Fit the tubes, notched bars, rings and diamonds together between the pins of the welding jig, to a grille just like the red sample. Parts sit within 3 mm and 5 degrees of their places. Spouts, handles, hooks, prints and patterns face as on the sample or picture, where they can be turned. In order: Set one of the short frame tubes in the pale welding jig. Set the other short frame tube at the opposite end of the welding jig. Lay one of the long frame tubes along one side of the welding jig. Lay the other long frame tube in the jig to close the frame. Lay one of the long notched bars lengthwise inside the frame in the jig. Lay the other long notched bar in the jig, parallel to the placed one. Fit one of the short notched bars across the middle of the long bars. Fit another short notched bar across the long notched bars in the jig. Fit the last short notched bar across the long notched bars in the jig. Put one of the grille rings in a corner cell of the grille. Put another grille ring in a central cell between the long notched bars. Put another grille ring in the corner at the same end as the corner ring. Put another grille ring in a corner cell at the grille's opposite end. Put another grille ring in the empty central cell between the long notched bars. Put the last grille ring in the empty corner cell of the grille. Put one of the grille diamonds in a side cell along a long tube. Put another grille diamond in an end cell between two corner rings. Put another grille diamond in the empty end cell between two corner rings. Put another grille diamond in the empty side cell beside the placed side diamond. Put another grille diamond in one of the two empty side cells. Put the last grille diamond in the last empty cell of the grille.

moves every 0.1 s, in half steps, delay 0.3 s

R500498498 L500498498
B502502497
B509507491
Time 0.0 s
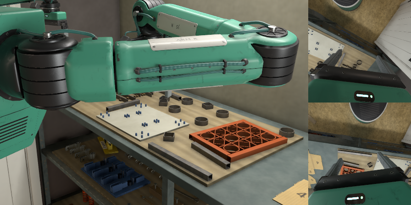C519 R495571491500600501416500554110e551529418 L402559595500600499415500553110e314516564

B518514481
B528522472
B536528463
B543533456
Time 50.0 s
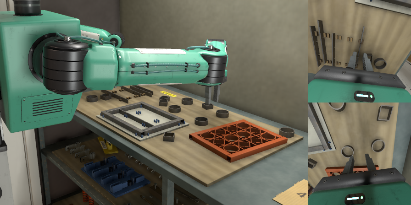C519 R558612591500600500578500563036e535554500 L455618658500600500422500437020e363544663

L493526506
L491534506
L493530506
L497528503
L498524499
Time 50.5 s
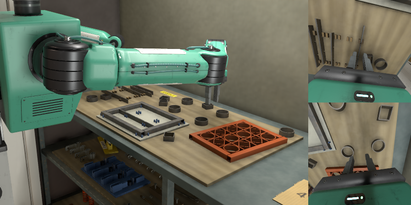C519 R558612591500600500578500563036e535554500 L454621659500600500422500437020e363545663

L499522496
L499520496
L500514498
L500506498
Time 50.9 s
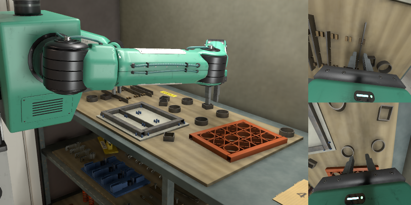C519 R557612591500600500578500563036e535554500 L454627660500600500422500437020e364547663

hold
hold
L500498498500502500480
hold
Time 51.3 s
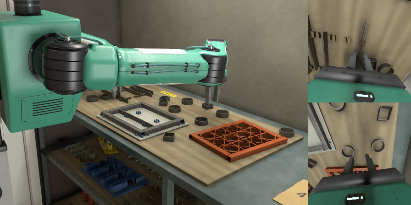C519 R558612591500600500578500563036e535554500 L454631660500600500422500437020e364548663

hold
hold
hold
L499492496
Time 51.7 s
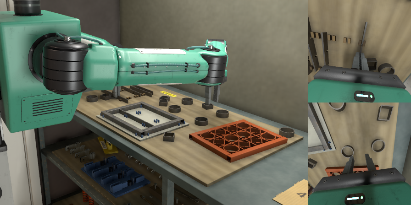C519 R558612591500600500578500563036e535554500 L454631660500600500422500438003e364548663

L499484496
L498470499
L498462499
L499458496
L501460496
L501470498
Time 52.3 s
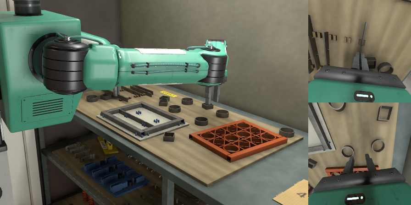C519 R558613591500600500578500563036e535554500 L454629660500600500422500438004e364547663

L500482498
L500490498
hold
hold
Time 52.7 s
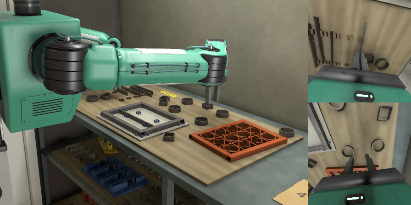C519 R558612591500600500578500563036e535554500 L454621660500600500422500438004e362546663

hold
L507488480
L517480461e528492506
L533476441e543490506
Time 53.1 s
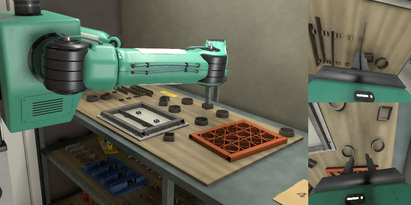C519 R558612591500600500578500563036e535554500 L454620660500600500422500438004e362546663

L542478426e557488505
L549480412
L551482405
L554484402500498500500
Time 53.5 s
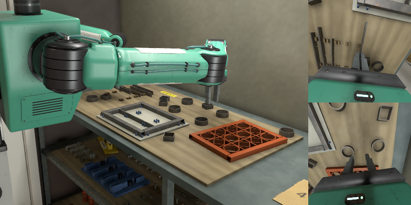C519 R557612591500600500578500563036e535554500 L458617651500600500422500438004e366544664

L552490403
L552494403
L552496403e598496487
L554500402
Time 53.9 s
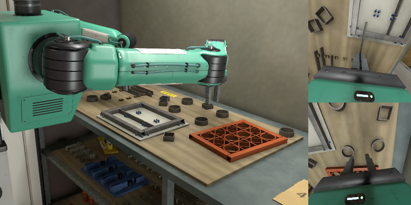C519 R558612591500600500578500563036e535554500 L470614632500600500422500437004e381543664

L554504402
L552508403
L551510405
L545512415
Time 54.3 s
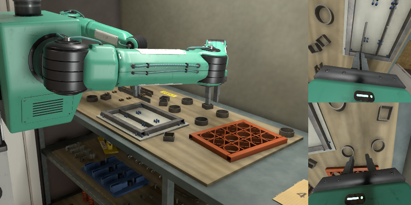C519 R558612591500600500578500563036e535554500 L479614615500600500422500437004e401543662

L538514429e574508466
L527518448
L518516465
L508510482
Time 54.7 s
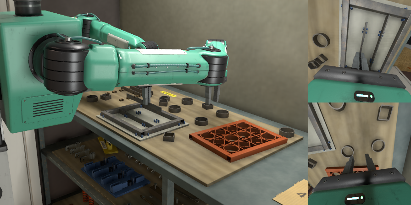C519 R558612591500600500578500563036e535554500 L491617594499600500422499437004e421546655

hold
hold
hold
hold
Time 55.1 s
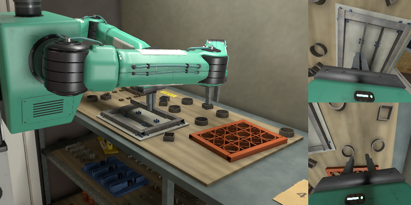C519 R558612591500600500578500563036e535554500 L495621588500600500422500437004e429547651

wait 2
L498500499
L498504500
L498506499
L498508499
L500508498
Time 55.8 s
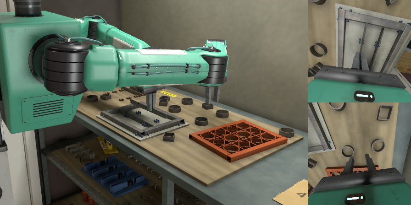C519 R558612591500600500578500563036e535554500 L495621588500600500422500437004e429547651

L500510498
L500508498
L498508499
L500508498
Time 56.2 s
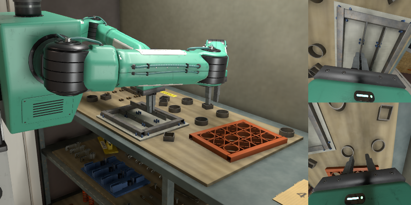C519 R558612591500600500578500563036e535554500 L495623588500600500422500437004e429548651

L500510498
L500508498
L498508499
L498508499
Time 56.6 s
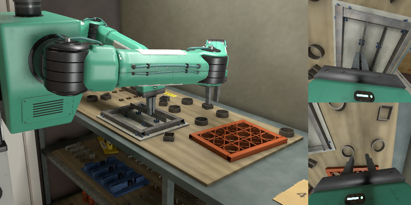C519 R558612591500600500578500563036e535554500 L495625588500600500422500437004e429550651

L498508499
L498506499
hold
L500500498
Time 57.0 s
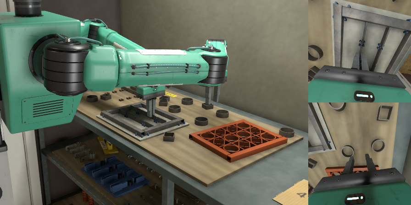C519 R558612591500600500578500563036e535554500 L495628588500600500422500437004e429551651

hold
hold
L498500499502500500516
hold
hold
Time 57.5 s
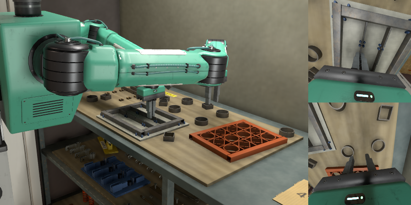C519 R558612591500600500578500563036e535554500 L495629588500600500422500437004e430552651

hold
L500496498
L500490498
L500482498
L498468499
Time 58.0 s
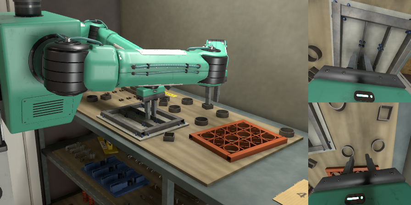C519 R558612591500600500578500563036e535554500 L495629588500600500422500437020e430552651

L498456500
L497460515
L496470536
L492478560
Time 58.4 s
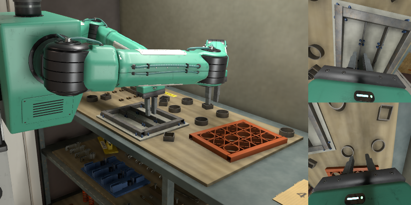C519 R558612591500600500578500563036e535554500 L495624588500600501422500437020e430550651

L490480579
L490480593e441484529
L490482601e440486525
L488484602500500500500e442492522
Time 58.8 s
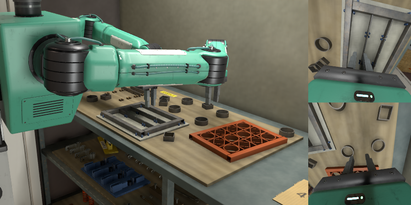C519 R558612591500600500578500563036e535554500 L494618597500600500422500437020e424547654

L488486602e448494517
L490486603
L490490603
L488492604
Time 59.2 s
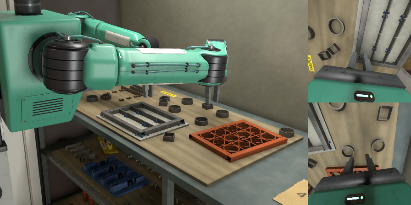C519 R558612591500600500578500563036e535554500 L492615619500600500422500437020e411544659

L488496602
L490498601
L489502599
L489504599
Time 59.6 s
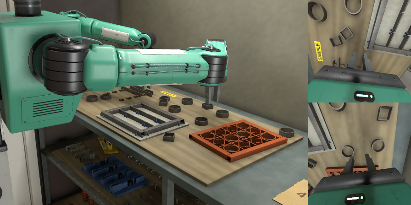C519 R558612591500600500578500563036e535554500 L490614641500600500422500437020e401543662

L490506601e496502501
L490506601e502500500
L489508599
L491512589
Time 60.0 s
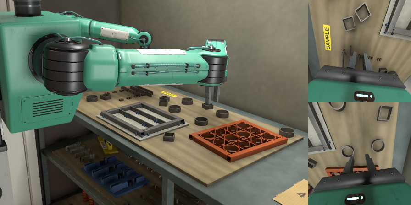C519 R558612591500600500578500563036e535554500 L488615663500600500422500437020e395545663

L493514572
L494514551
L496512534
L497508515
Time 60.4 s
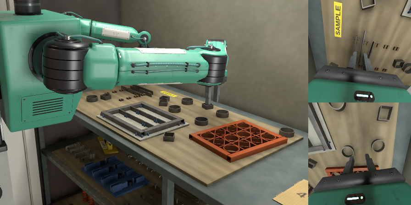C519 R558612591500600500578500563036e535554500 L486618683500600500422500437020e395545663

L499502502
hold
hold
hold
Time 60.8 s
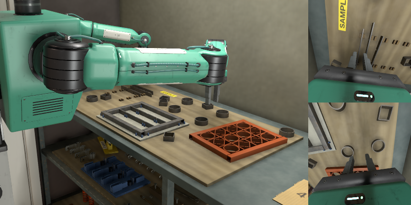C519 R558612591500600500578500563036e535553500 L485620690500600500422500437020e396547663

L493516506
L488532511
L490536509
L496528501500500500500
L499522496
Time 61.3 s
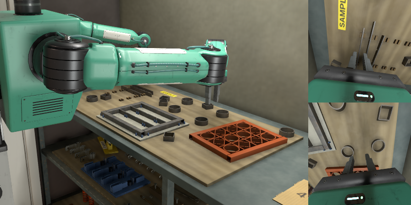C519 R558612591500600500578500563036e535553500 L484623691500600500422500437020e396548663

L501518496
L501512498
L500508498
hold
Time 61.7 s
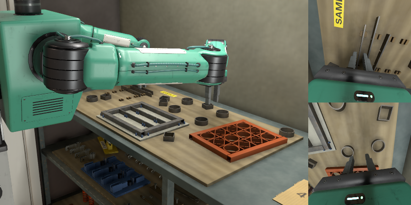C519 R558612591500600500578500563036e535553500 L483629692500600500422500437020e397551663

hold
L499496496500500500480
hold
hold
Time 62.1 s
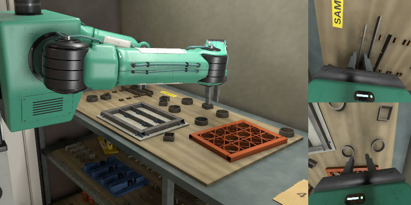C519 R558612591500600500578500563036e535553500 L484631692500600500422500437020e398552663

hold
L499496496
L499490496
L500482498
L500470498
L499462496
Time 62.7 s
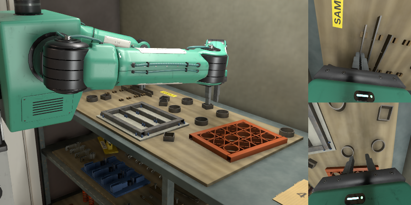C519 R558612591500600500578500563036e535553500 L484631692500600500422500437003e398552663

L499458496
L497460497
L498470499
L500482498
